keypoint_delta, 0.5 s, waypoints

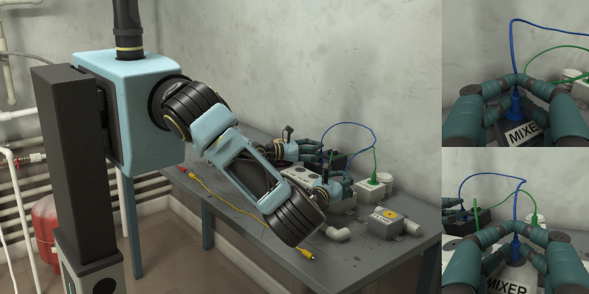R 351 573 1132, 65 2 76, 76 -1 -65, 0, tips 19 -6 128, 19 4 127, -19 12 130, -19 -11 130. L 332 574 1367, 99 2 13, 13 -2 -99, 0, tips 19 6 128, 19 -5 128, -19 -11 130, -19 12 131. Base. Camera 1511, -1 38 93, 100 2 0

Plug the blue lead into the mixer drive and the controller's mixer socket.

R501499501499500500499500500t500523485i500467473m500458467r500542466 L501502501499501500499501500t500476484i500534470m500542466r500457465 B500500500
